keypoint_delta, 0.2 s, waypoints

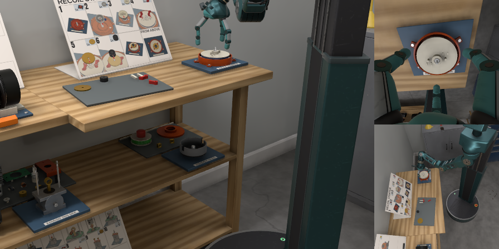R 116 461 1877, 0 100 0, 100 0 9, 118, tips 0 -67 153, 58 34 153, -58 34 153. Base. Camera 555, 1 40 92, 100 -2 0

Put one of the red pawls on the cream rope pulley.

R496485495520500504476500516t500513500i491495500m509495500 B500500500
